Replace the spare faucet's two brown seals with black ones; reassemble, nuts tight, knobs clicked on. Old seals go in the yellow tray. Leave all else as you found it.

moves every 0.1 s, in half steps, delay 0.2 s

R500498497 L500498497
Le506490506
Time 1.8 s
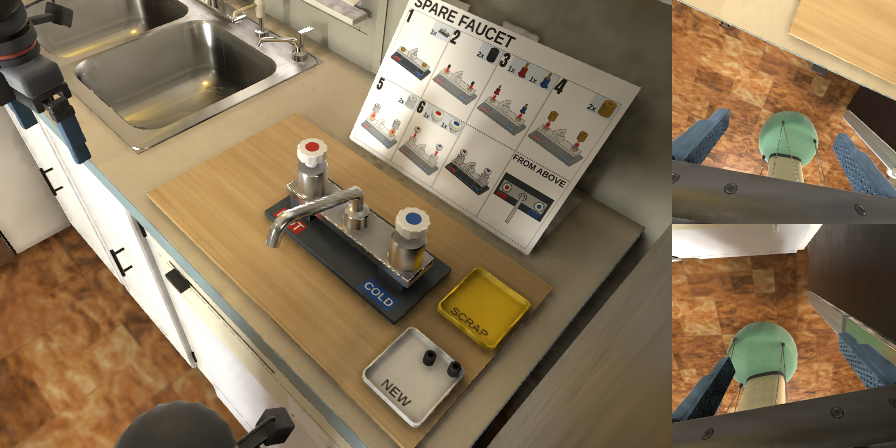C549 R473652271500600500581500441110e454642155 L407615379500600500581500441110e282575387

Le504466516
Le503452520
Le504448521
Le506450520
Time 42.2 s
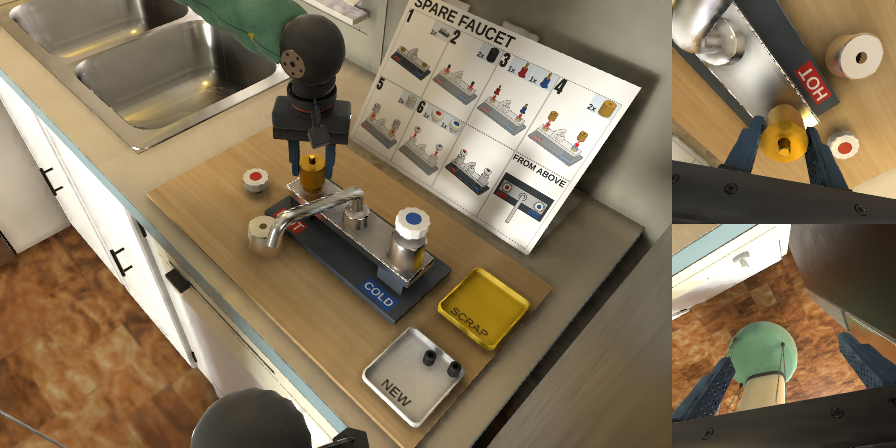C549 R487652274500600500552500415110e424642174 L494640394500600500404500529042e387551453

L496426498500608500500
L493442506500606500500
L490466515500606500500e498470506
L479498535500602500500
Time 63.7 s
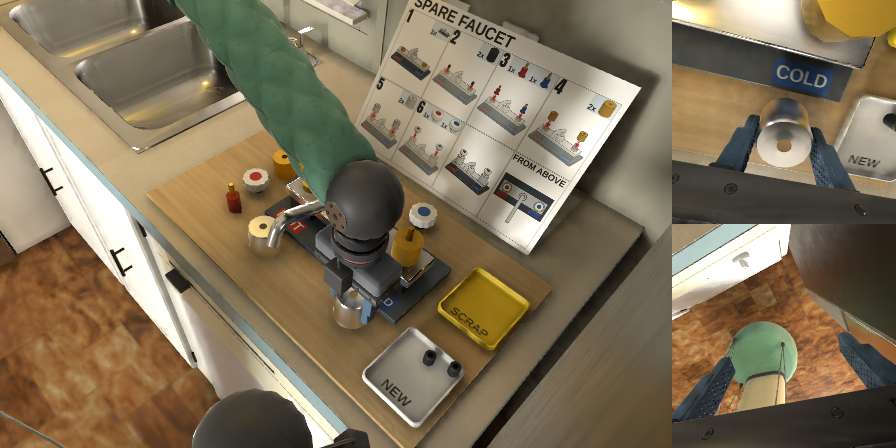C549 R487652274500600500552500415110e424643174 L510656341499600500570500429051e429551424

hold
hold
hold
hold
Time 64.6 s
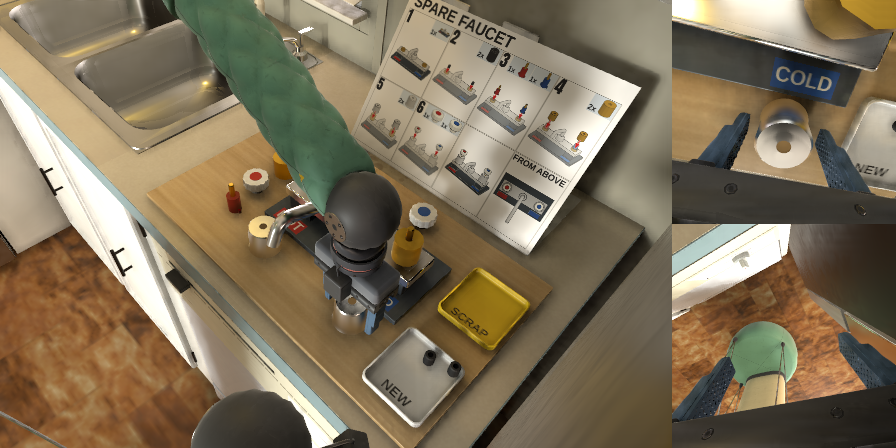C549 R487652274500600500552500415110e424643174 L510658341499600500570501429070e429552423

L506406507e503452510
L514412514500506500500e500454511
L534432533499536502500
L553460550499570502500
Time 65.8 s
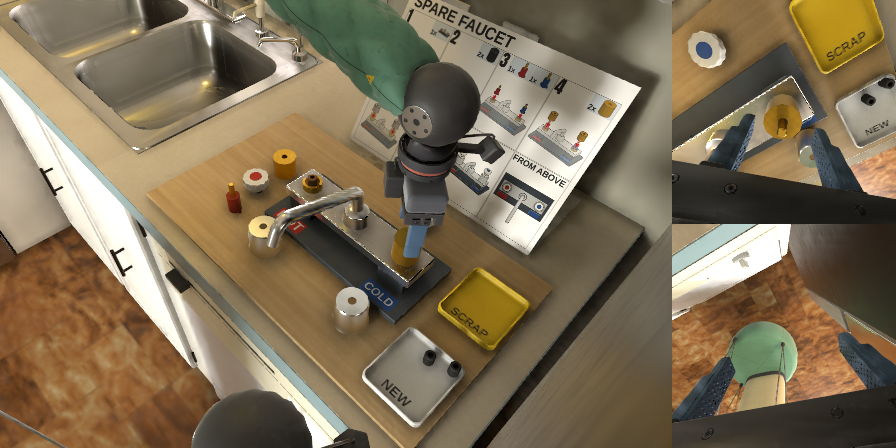C549 R487652274500600500552500415110e423642174 L530635358500600500498500400060e431537425

hold
L497508501
L497520501
L497530501
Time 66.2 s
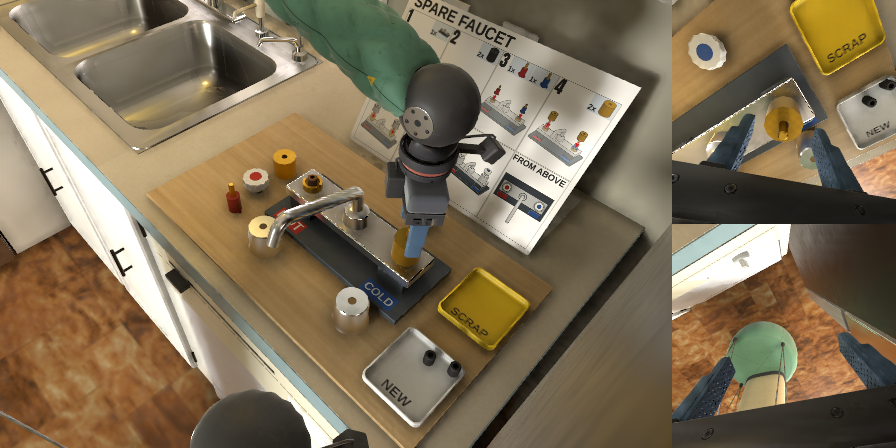C549 R487652274500600500552500415110e424642174 L530635358500600500498500400060e431537425

L497532501
L496524500
L496512500
L497502501
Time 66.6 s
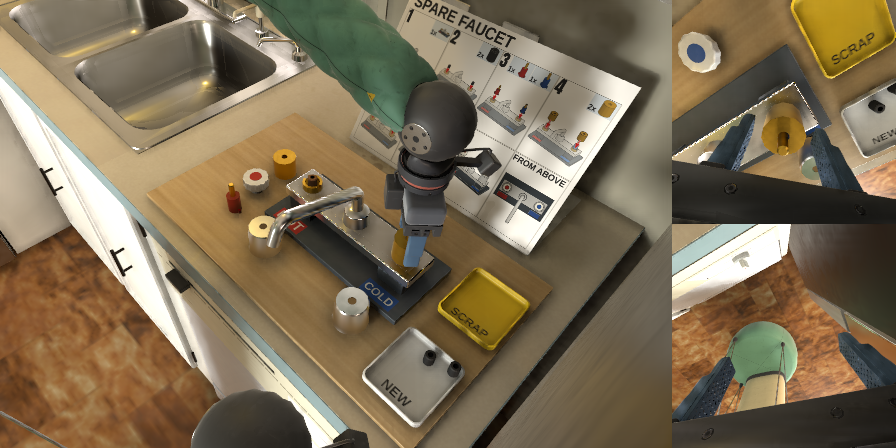C549 R487652274500600500552500415110e424642174 L530642358500600500499500400060e432541424

hold
L497496501500500500471
hold
hold
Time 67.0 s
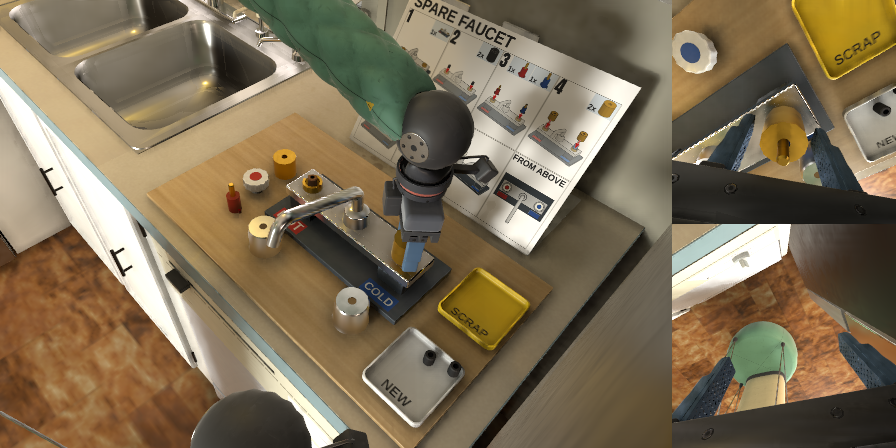C549 R487652274500600500552500415110e424642174 L530644358500600500499500400060e432542424

hold
hold
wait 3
L497498501500456500500
L497498501500410500500
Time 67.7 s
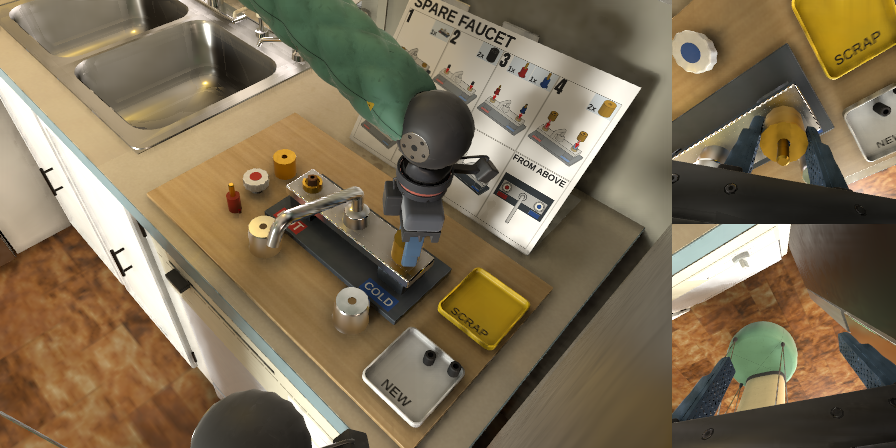C549 R487652274500600500552500415110e424642174 L530644358500600500499500400042e432542423

L497498501501392498500e500512496
L497498501501394498500
L496498500498392499500
L496498500498392499500
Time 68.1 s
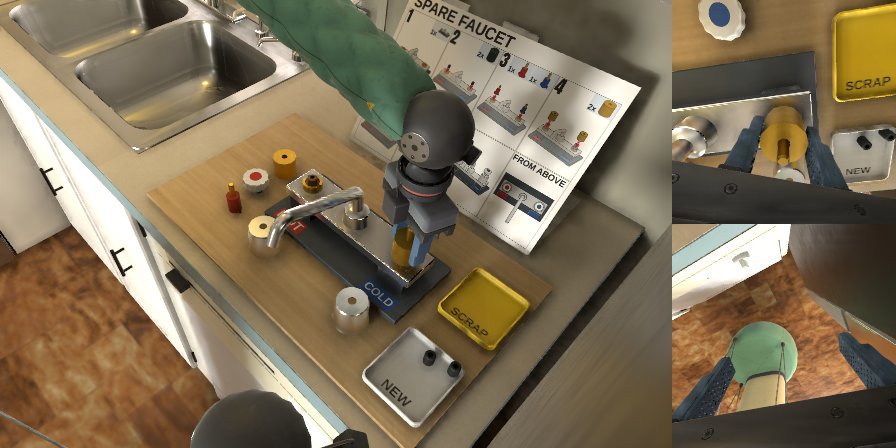C549 R487652274500600500552500415110e424642174 L530644358500600500549500413042e431543424

L496498500498394499500
L497498501498394499500e502512494
L498498499501392498500
L498498499501392498500
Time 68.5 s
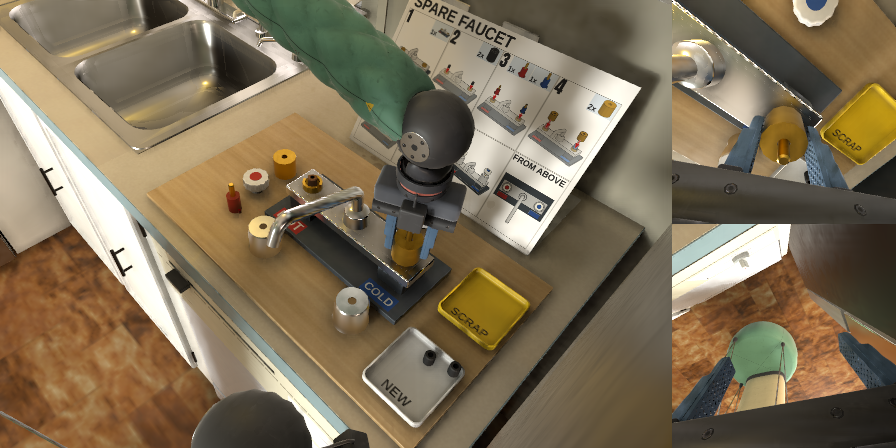C549 R487652274500600500552500415110e424642174 L530644358500600500597500474042e430545424

L498498499501396498500
L497498501501392498500
L497498501499394497500
L497498501501394498500
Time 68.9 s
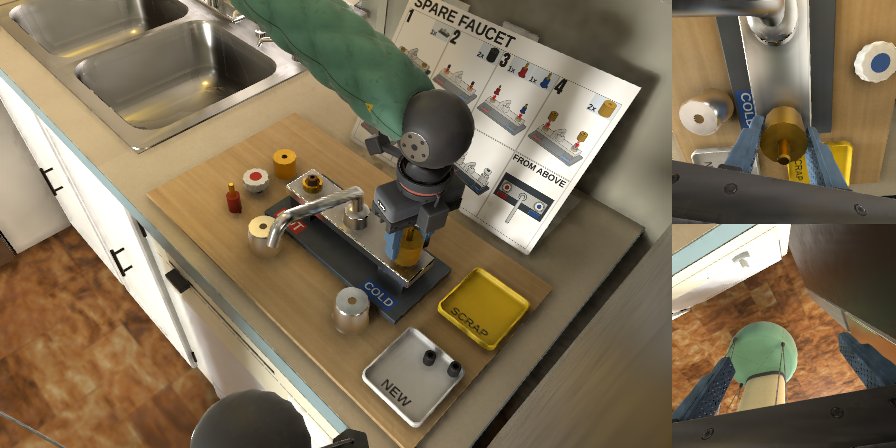C549 R487652274500600500552500415110e424642174 L530644358500600500585500553042e430547424

L497498501500392500500
L498498499500388500500
L497498501501390498500
L497498501501388498500e504518491
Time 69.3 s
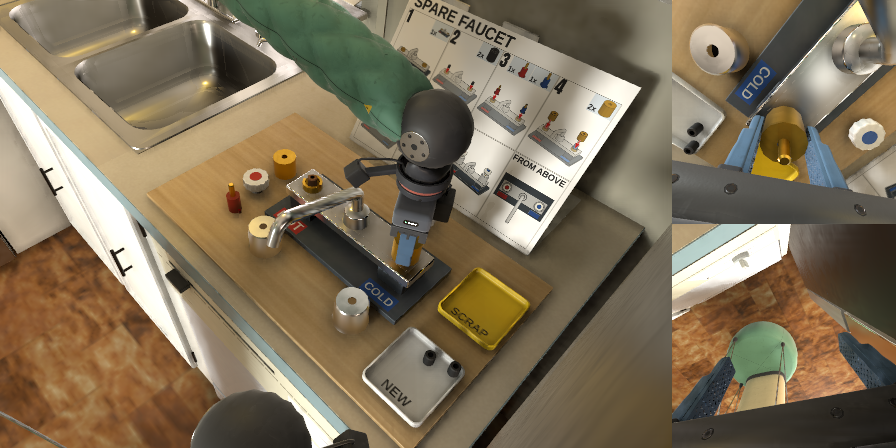C549 R487652274500600500552500415110e424642174 L530643358500600500509500600042e428552425

L497498501500386500500
L497498501500390500500
L497498501500388500500
L497498501500390500500
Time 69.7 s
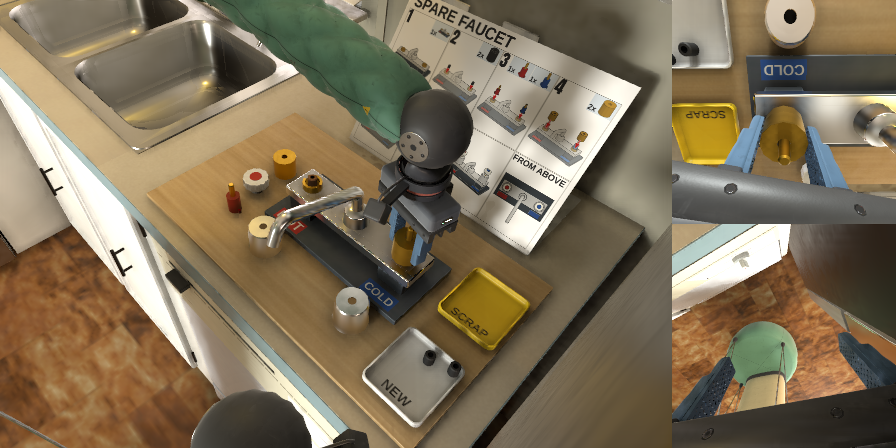C549 R487652274500600500552500415110e424642174 L530643358500600500431500573042e427555425

L497498501500388500500
L497498501500404500510
L497498501498450499500e503510493
hold
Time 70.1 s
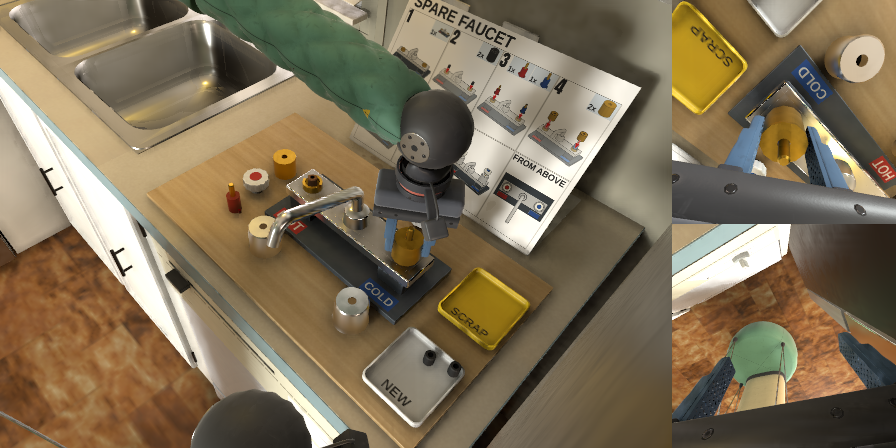C549 R487652274500600500552500415110e424642174 L530643358500600500400500499042e425560424

hold
L497496501500518500500
L497496501500562500500
L498496499500598500500
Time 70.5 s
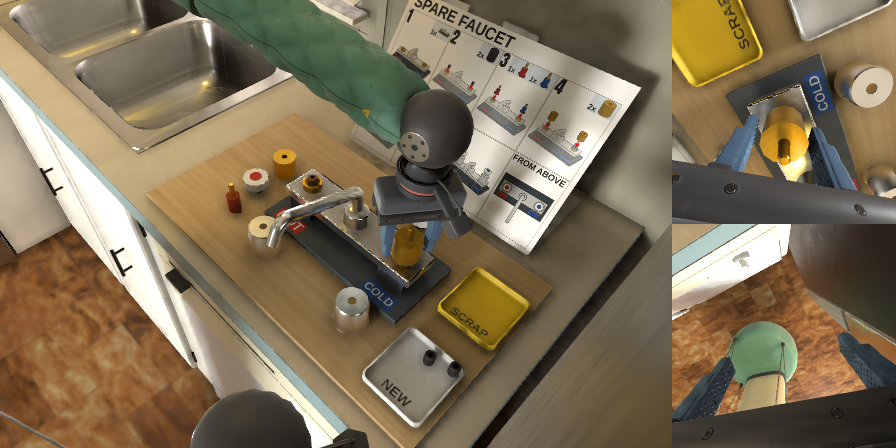C549 R487652274500600500552500415110e424642174 L530644358500600500401500485052e425560424

L496496498501610498500
L496496500500612500500
L496496500500612500500
L497496501500610500500
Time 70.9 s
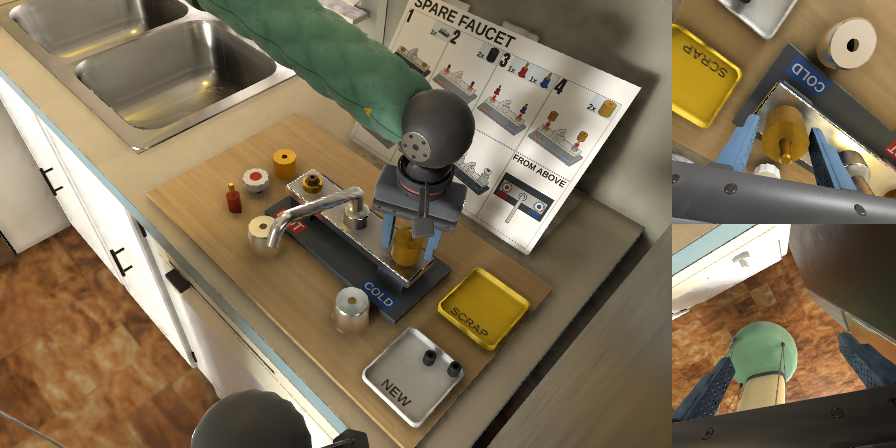C549 R487652274500600500552500415110e424642174 L530644358500600500416500555052e427556425

L497498501500610500500e515484491
L497498501500610500500
L498494499501610498500
L496496498500612500500
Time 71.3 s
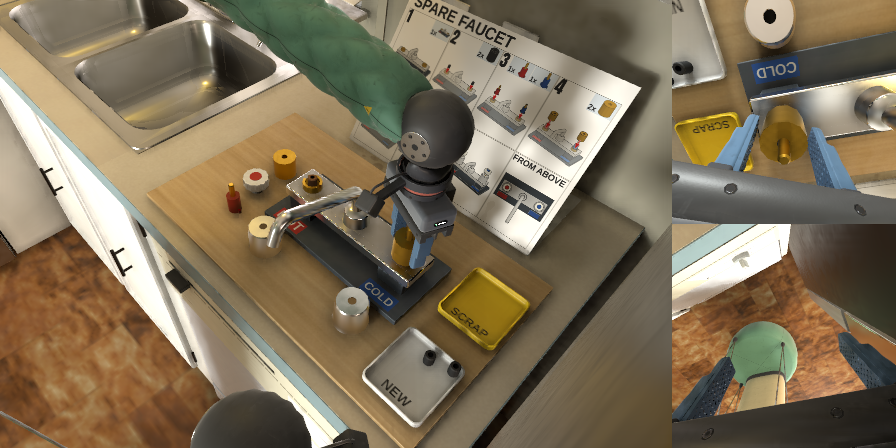C549 R487652274500600500552500415110e424642174 L530644358500600500485500599052e428551424

L496496500500610500500
L497496501500608500500
L497496501500604500500
L497496501500604500500
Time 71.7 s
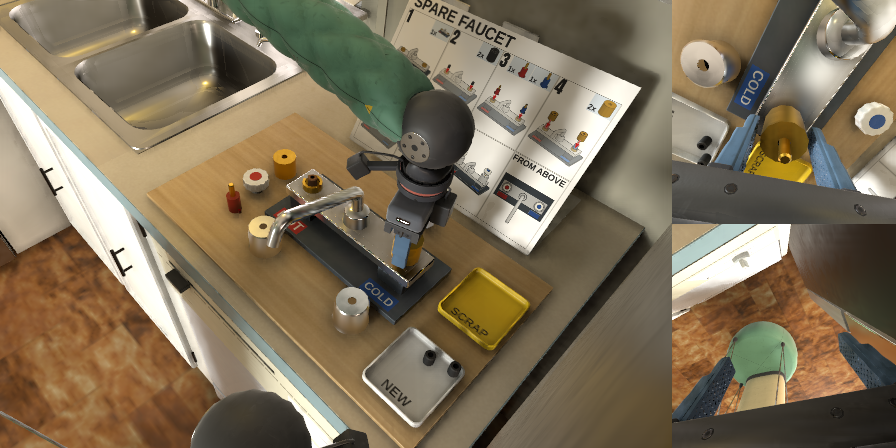C549 R487652274500600500552500415110e424642174 L530643358500600500556500583052e429549424

L496498500500606500500
L496498500500606500500e513490490
L497498501500606500500
L497494501500606500500
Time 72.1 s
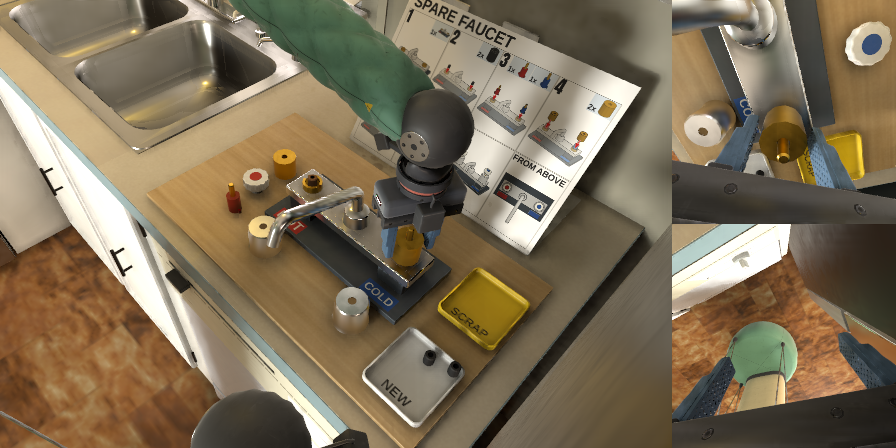C549 R487652274500600500552500415110e424642174 L530643358500600500598500517052e430547424

L496496500500604500500
L497496501500608500500
L497498501500608500500
L497498501500606500500
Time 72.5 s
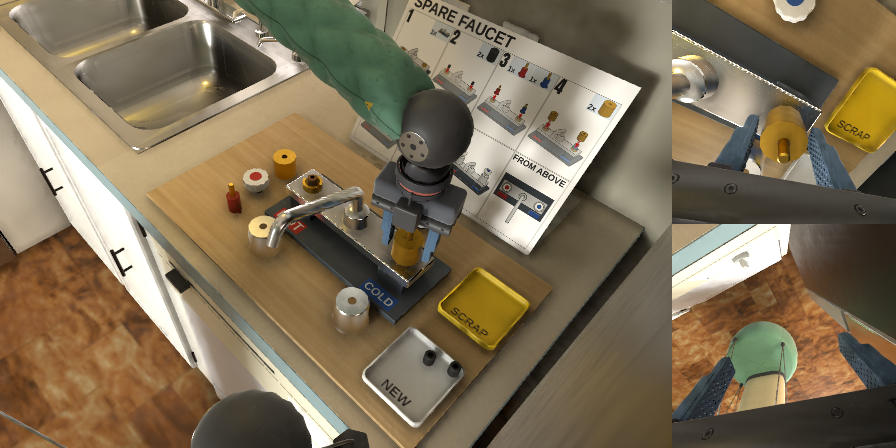C549 R487652274500600500552500415110e424642174 L530643358500600500581500442052e431543424

L496496500500606500479
L497496501500576500500
L497496501500534500500
hold
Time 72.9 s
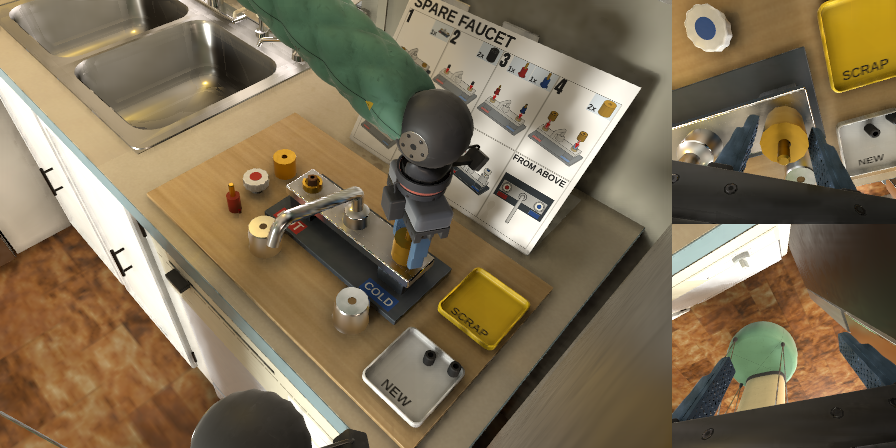C549 R487652274500600500552500415110e424642174 L530643358500600500507500400052e431542424

hold
L497498501500472500500
L497498501500430500500e506508491
L497498501500404500500
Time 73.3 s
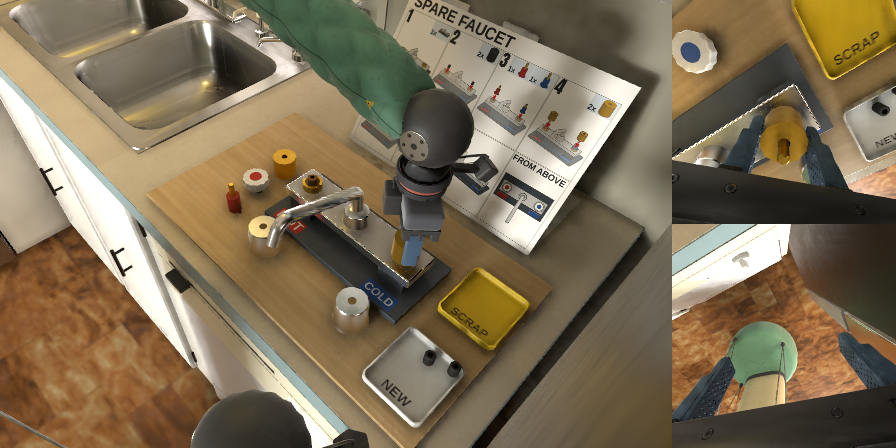C549 R487652274500600500552500415110e424642174 L530643358500600500499500400042e431542424

L497498501500394500500
L497498501500394500500
L497498501500394500500
L497498501500392500500
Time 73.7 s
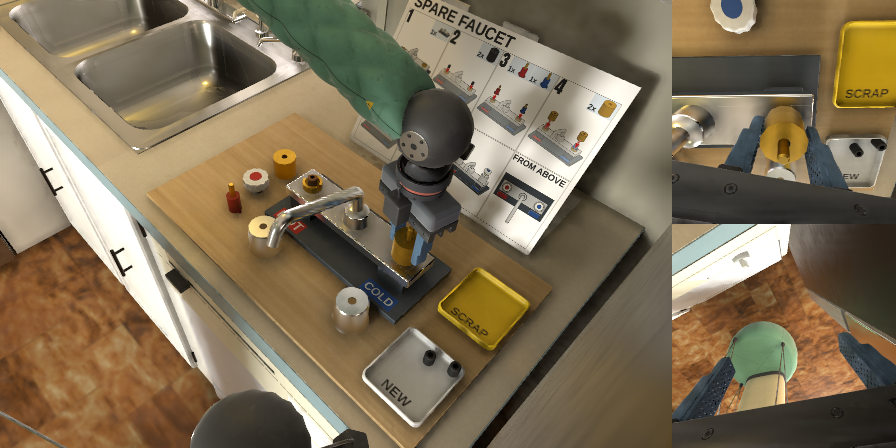C549 R487652274500600500552500415110e424642174 L530643358500600500567500426042e431543424

L497498501500392500500
L497498501500396500500e503514493
L497498501500392500500
L497498501500392500500
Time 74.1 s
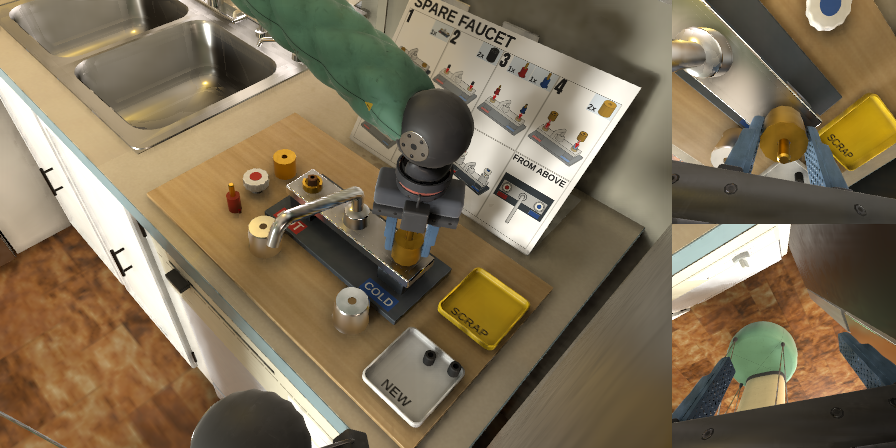C549 R487652274500600500552500415110e424642174 L530643358500600500599500487042e430546424

L497498501500394500500
L497498501500392500500
L497498501500390500500
L497498501500392500500e500516494
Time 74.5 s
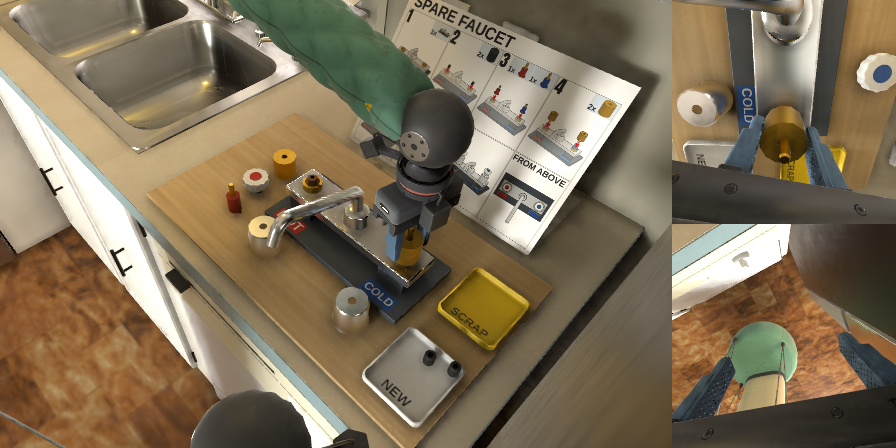C549 R487652274500600500552500415110e424642174 L530643358500600500579500562042e429548424

L497498501500388500500
L497498501500388500500
L497498501501390498500
L497498501501390498500
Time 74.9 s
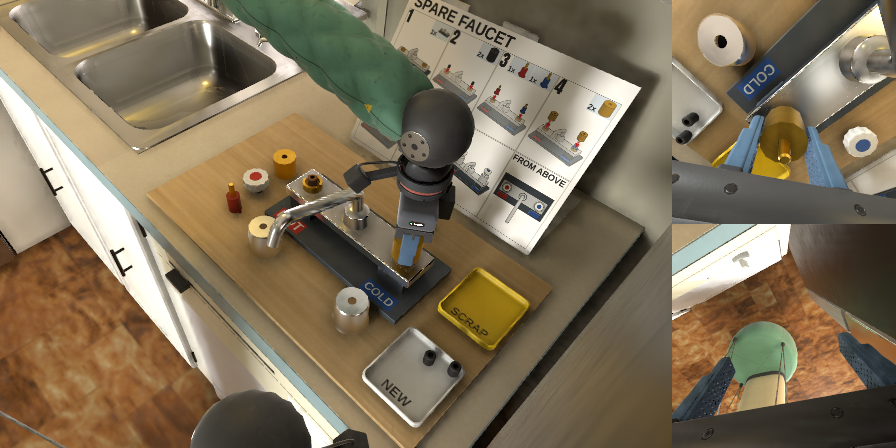C549 R487652274500600500552500415110e424642174 L530643358500600500507500600042e429551424

L497498501501388498500
L497498501501390498500e501520492
L497498501500388500500
L497498501500388500500
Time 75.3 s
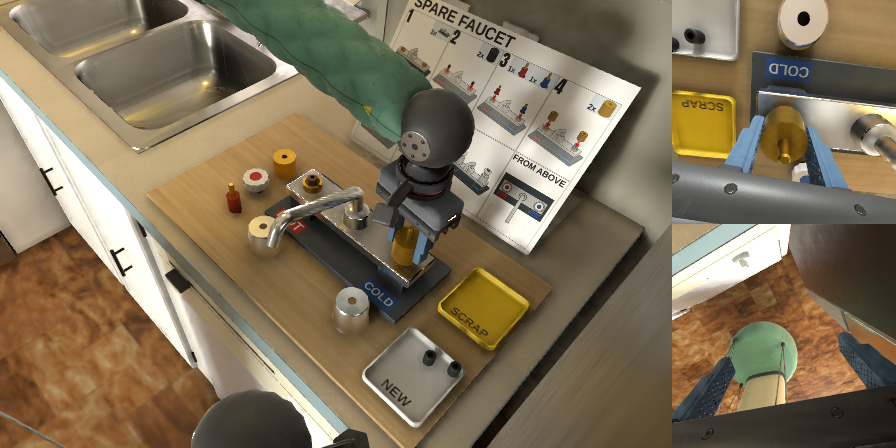C549 R487652274500600500552500415110e424642174 L530643358500600500430500572042e427555425

L497498501501394498510
L497498501501432498500
hold
L497498501500496500500
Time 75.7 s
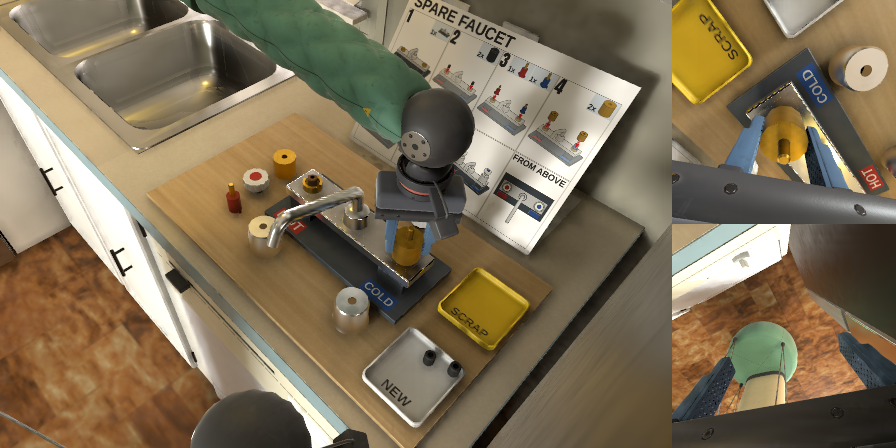C549 R487652274500600500552500415110e424642174 L530643358500600500400500491042e425560424

hold
hold
hold
hold
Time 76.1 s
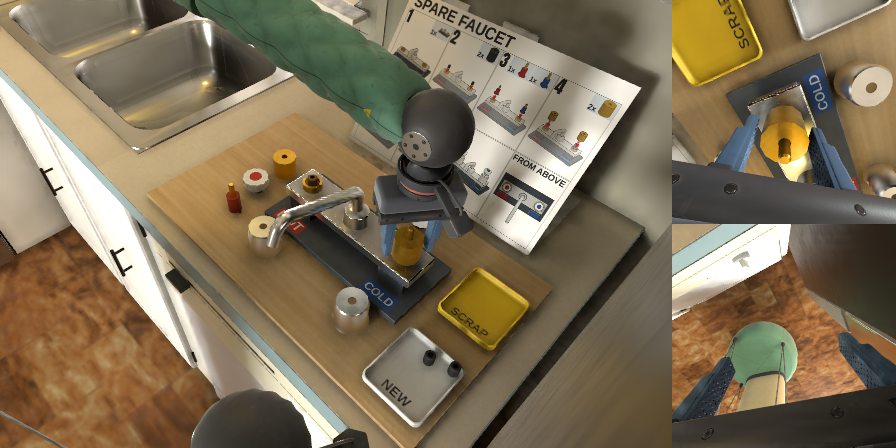C549 R487652274500600500552500415110e424642174 L530643358500600500401500486052e426560424

L496496500
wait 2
L497496501500546500500
L497496501500594500500
L498496499501610498500e513478495
L496498498500610500500
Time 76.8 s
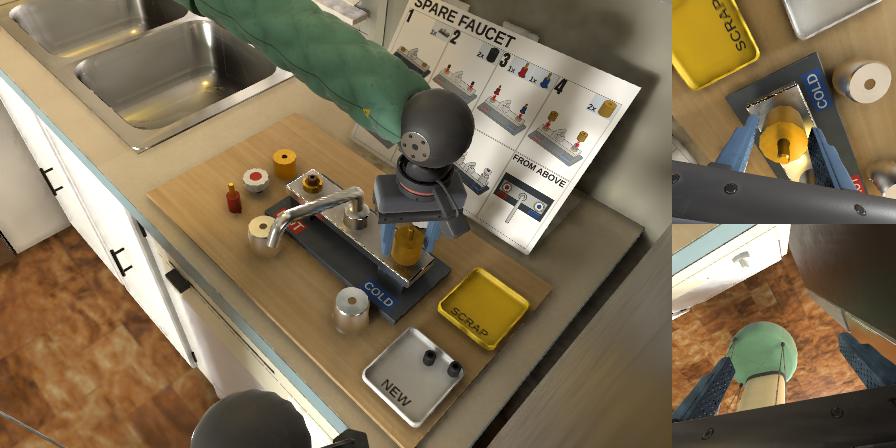C549 R487652274500600500552500415110e424642174 L530643358500600500401500510052e426558424

L496496500500610500500
L497496501500612500500
L496496500500610500500
L496496500500612500500
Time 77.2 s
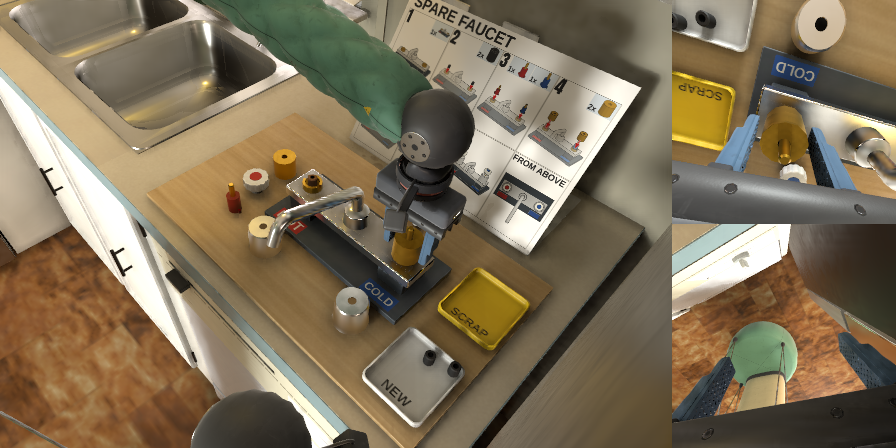C549 R487652274500600500552500415110e424642174 L530643358500600500433500574052e427554425

L497496501500612500500
L498496499500612500500
L498498499500612500500e515486489
L496496500500610500500
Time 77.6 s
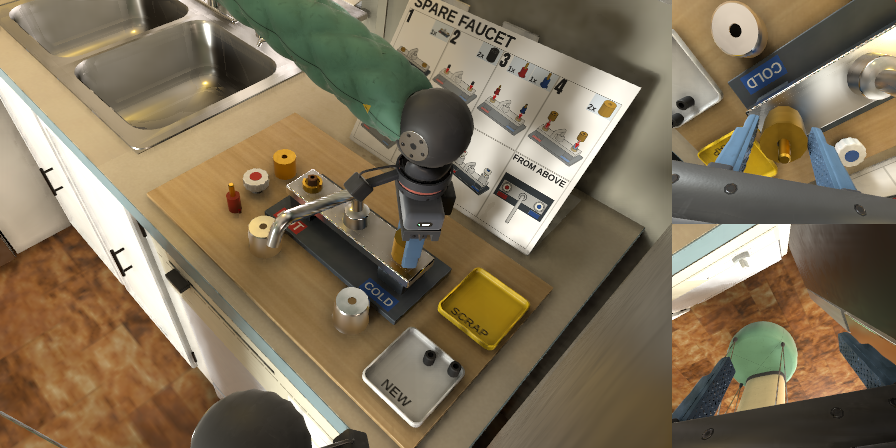C549 R487652274500600500552500415110e424642174 L530643358500600500510500600052e428551425

L497496501500608500500
L497496501500606500500
L496498500500606500500
L496498500500606500500
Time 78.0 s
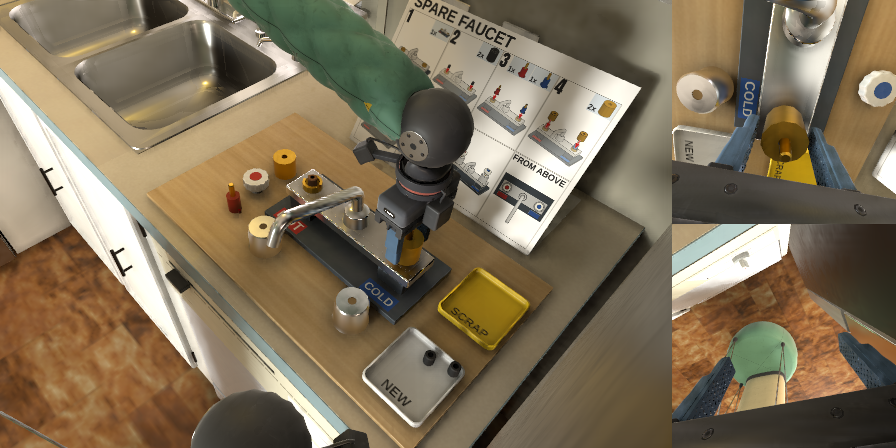C549 R487652274500600500552500415110e424642174 L530643358500600500580500560052e430547424

L497496501500604500500
L497494501500604500500
L497496501500606500500
L497498501500604500500
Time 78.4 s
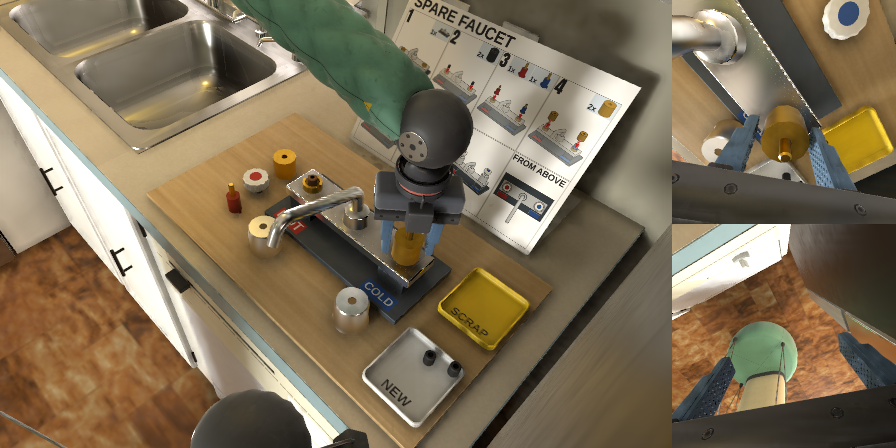C549 R487652274500600500552500415110e424642174 L530643358500600500599500484052e430545424

L497498501500606500500
L496496500500606500500e513496488
L496496500500608500500
L497496501500590500479
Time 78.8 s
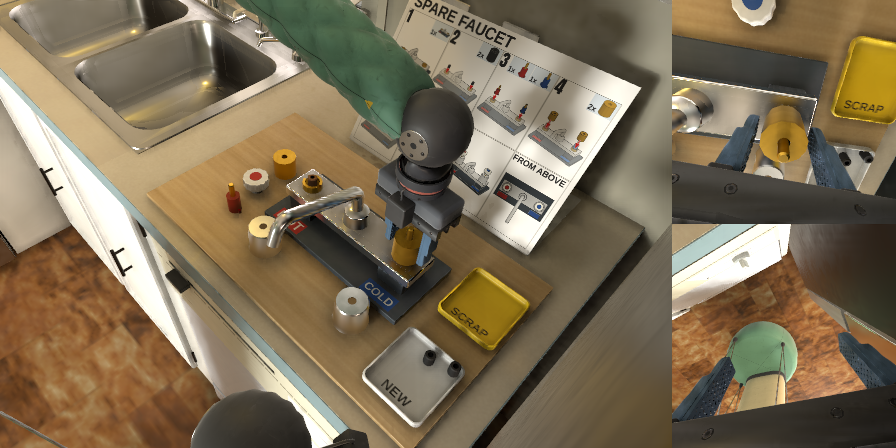C549 R487652274500600500552500415110e424642174 L530643358500600500557500418052e431543424

L497498501500548500500
L497496501500514500500
hold
L496496500500482500500
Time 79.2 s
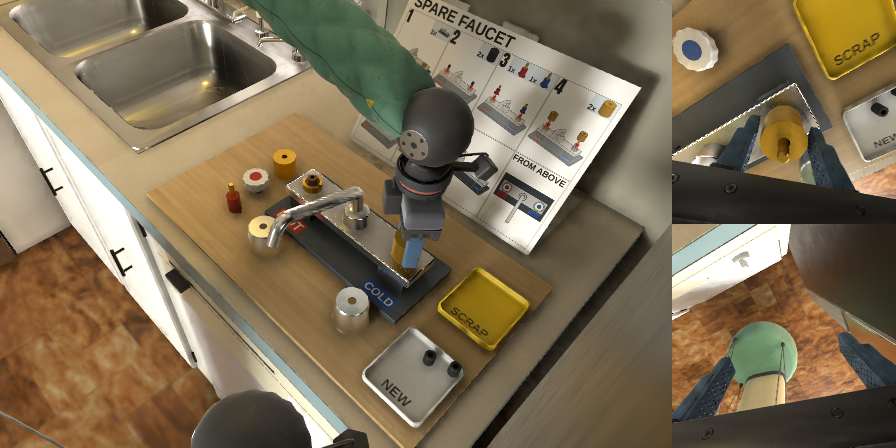C549 R487652274500600500552500415110e424642174 L530643358500600500499500400043e432541424

L496496500500442500500
L496496500500408500500
L496496500500396500500
L496496500500396500500e506512491
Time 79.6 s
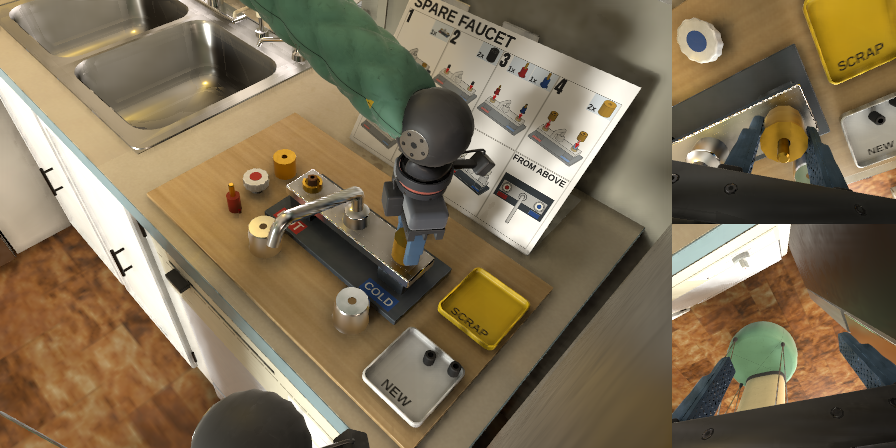C549 R487652274500600500552500415110e424642174 L530643358500600500518500402042e431542424

L496496500500394500500
L496496500500394500500
L496496500500394500500
L496496500500392500500
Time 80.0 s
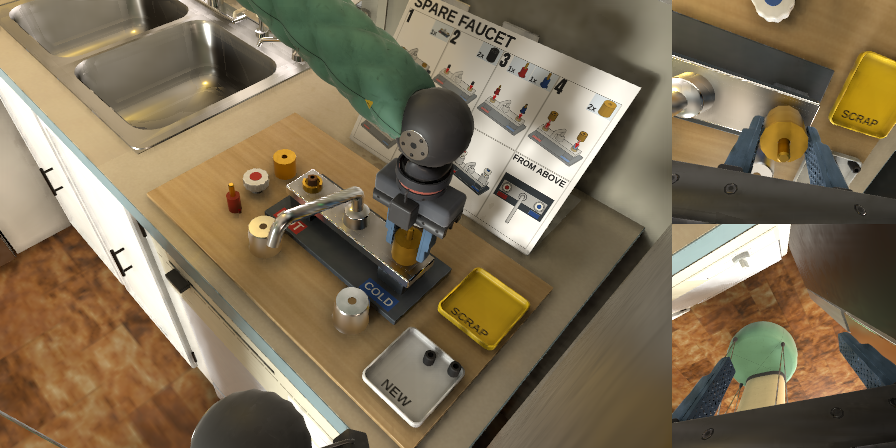C549 R487652274500600500552500415110e423642174 L530643358500600500583500444042e431543424

L496496500500392500500
L496496500500396500500e503514493
L496496500500392500500
L496496500500394500500
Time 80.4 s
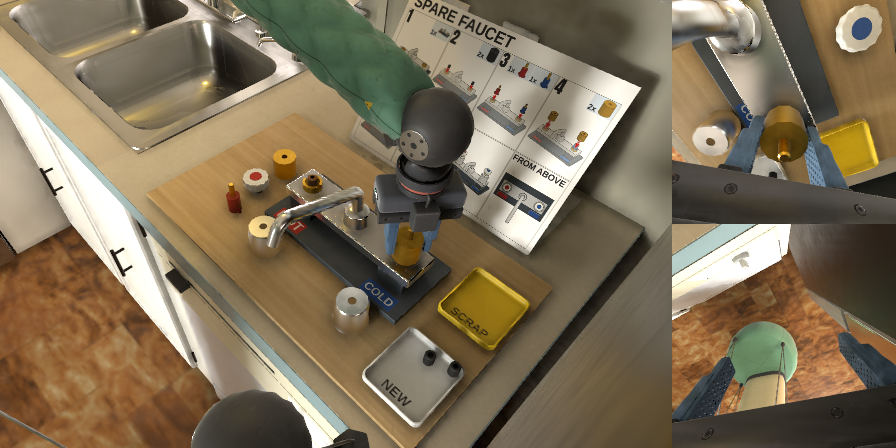C549 R487652274500600500552500415110e423642174 L530643358500600500595500531042e430546425

L496496500500392500500
L496496500500394500500
L496496500500390500500
L496496500500390500500e504518491
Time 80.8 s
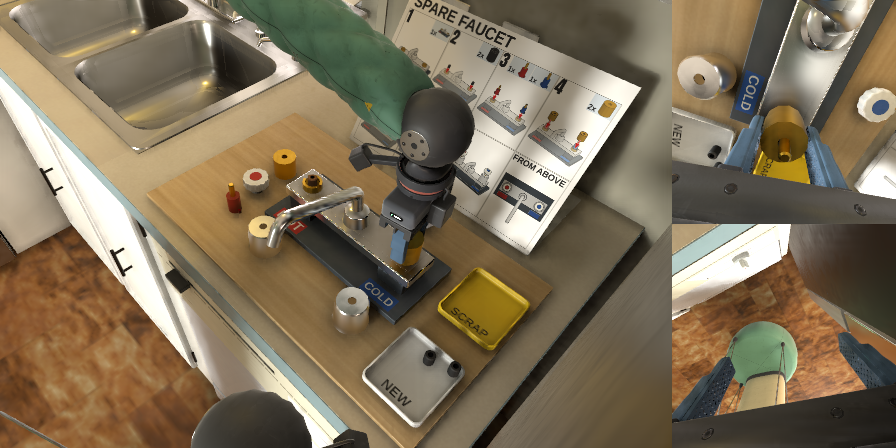C549 R487652274500600500552500415110e424642174 L530643358500600500552500585042e429549425

L496496500500388500500
L496496500500388500500
L496496500500388500500
L496496500501388498500
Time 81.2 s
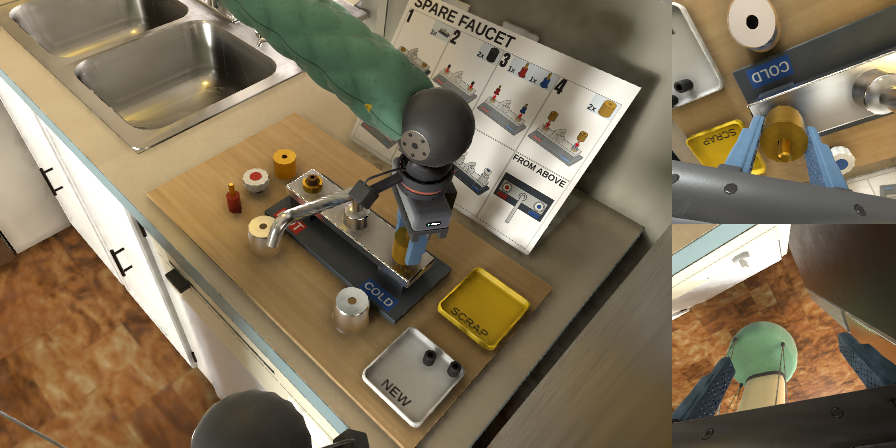C549 R487652274500600500552500415110e424642174 L530643358500600500472500596042e428552425

L496496500501390498500
L496496500500388500500e502522490
L496498500498388499510
L496496500498420499500
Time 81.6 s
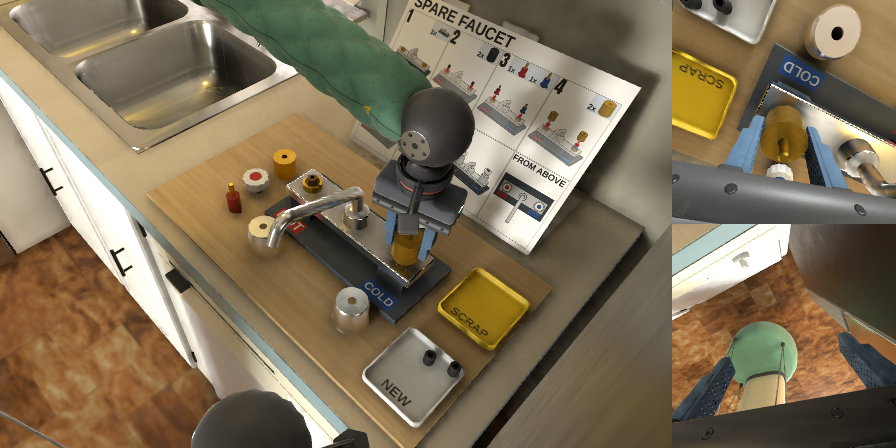C549 R487652274500600500552500415110e424642174 L530643358500600500405500533042e426557425

L496496500500462500500
hold
L498498499
L498498499500530500500
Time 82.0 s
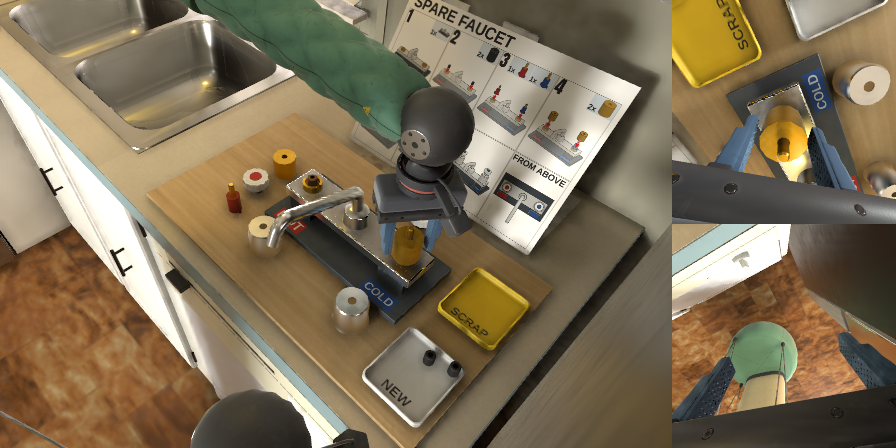C549 R487652274500600500552500415110e424642174 L530643358500600500401500486052e425559425

L498498499500574500500
L497496501500602500500
L497496501500612500500e514482493
L497496501498612499500
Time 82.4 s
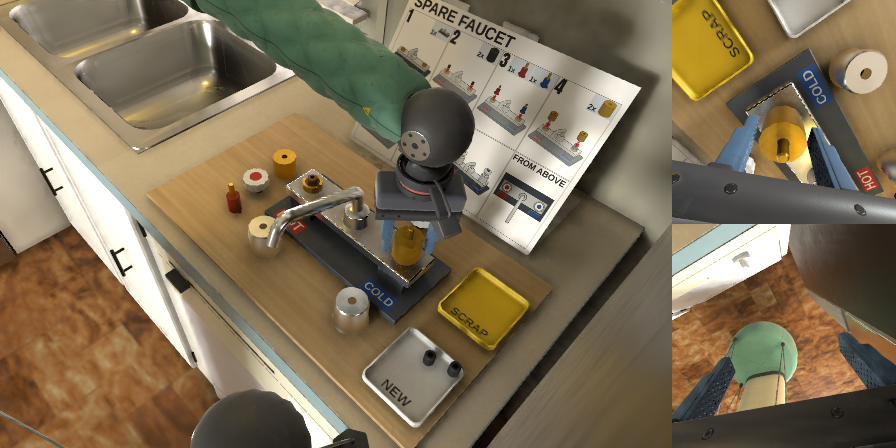C549 R487652274500600500552500415110e424642174 L530643358500600500401500512052e426558424

L497496501498612499500
L496498500500612500500
L496496498501612498500
L498496499501612498500e515484491
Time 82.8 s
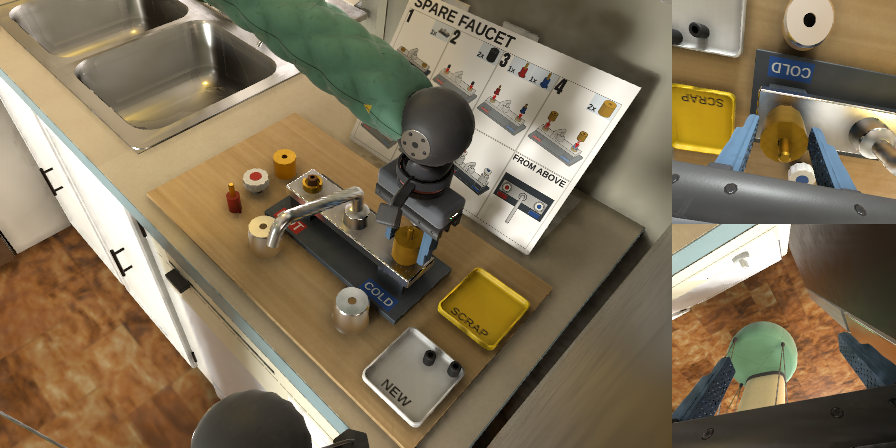C549 R487652274500600500552500415110e424642174 L530643358500600500451500587052e428553425

L497496501500612500500
L497496501500612500500
L496496500500608500500
L496496500500604500500
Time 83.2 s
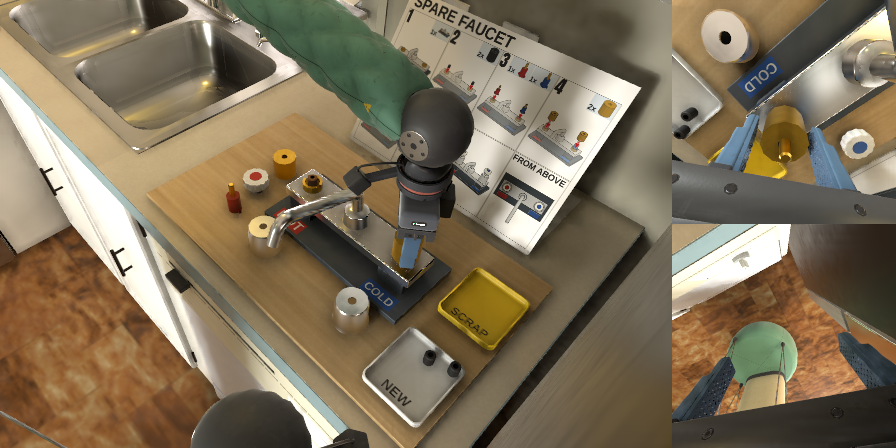C549 R487652274500600500552500415110e424642174 L530643358500600500534500594052e429549425

L497496501500608500500
L497496501500606500500
L497498501500606500500
L496498500500604500500
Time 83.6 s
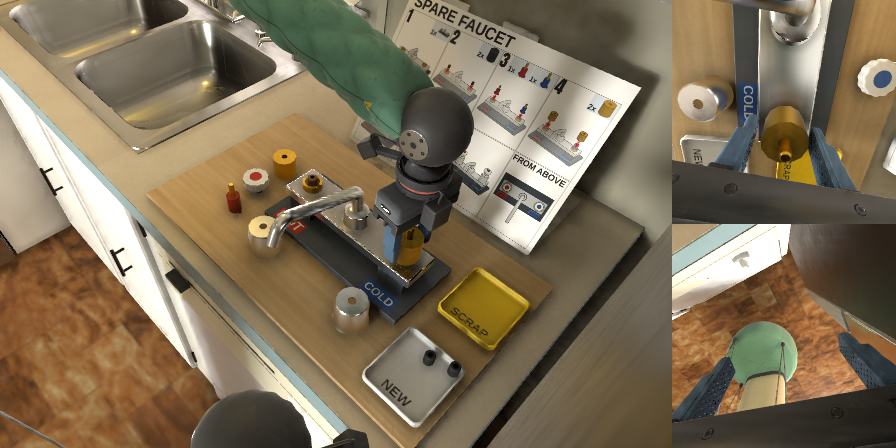C549 R487652274500600500552500415110e424642174 L530643358500600500586500550052e430547425

L497496501500606500500e513490490
L497494501500606500500
L497496501500606500500
L496498500500608500500
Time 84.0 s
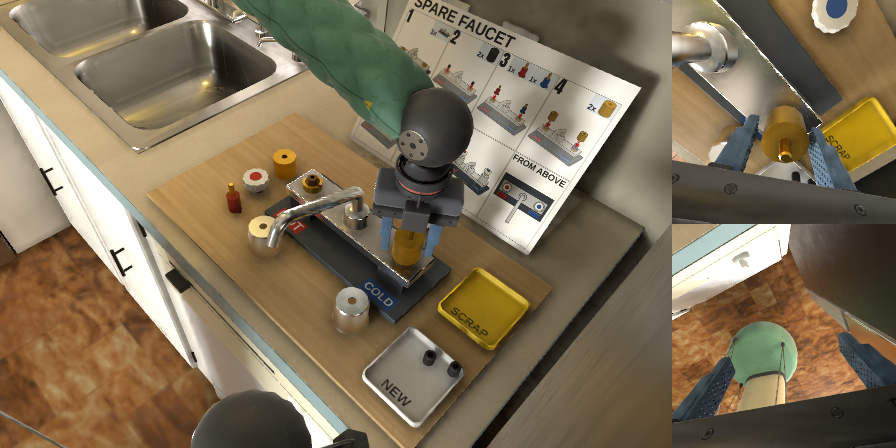C549 R487652274500600500552500415110e424642174 L530643358500600500596500472052e431544424

L497496501500604500500
L497496501500608500500
L497496501500602500479
L497498501500566500500
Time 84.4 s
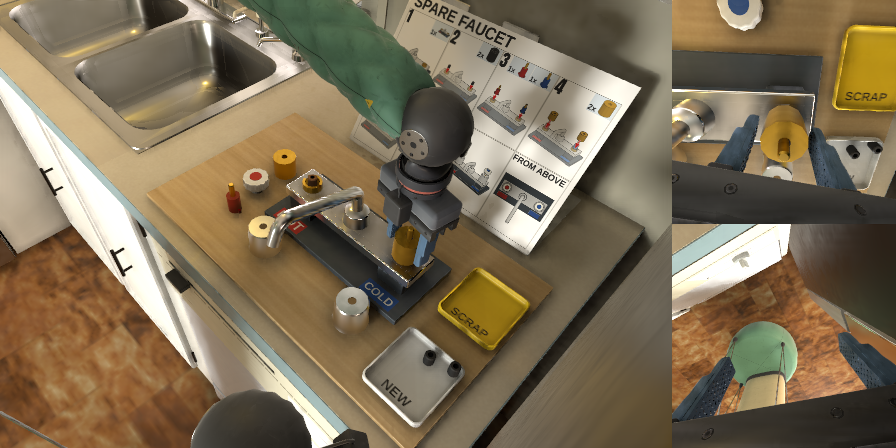C549 R487652274500600500552500415110e424642174 L530643358500600500537500407052e431542424

hold
L496498500501504498500
hold
hold
